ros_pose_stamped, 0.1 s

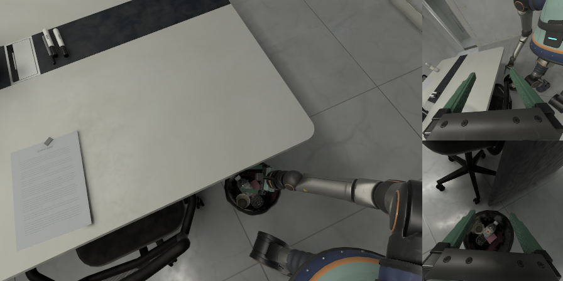R 307 -364 455, 64 1 -77, 15 -98 12, 80. L 440 79 1079, -25 -88 -41, -85 40 -35, 80. Camera 314 -103 1470, 17 -34 -93, -94 -35 -4
right_pose: {position: {x: 0.3065, y: -0.3636, z: 0.4551}, orientation: {x: 0.937, y: 0.091, z: 0.337, w: 0.030}}
right_gripper: {position: 0.0800}
left_pose: {position: {x: 0.4404, y: 0.0791, z: 1.0788}, orientation: {x: 0.367, y: -0.754, z: 0.407, w: 0.362}}
left_gripper: {position: 0.0800}

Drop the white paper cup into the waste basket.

right_pose: {position: {x: 0.3033, y: -0.3365, z: 0.4841}, orientation: {x: 0.933, y: 0.116, z: 0.341, w: 0.023}}
left_pose: {position: {x: 0.4403, y: 0.0792, z: 1.0786}, orientation: {x: 0.367, y: -0.754, z: 0.408, w: 0.362}}
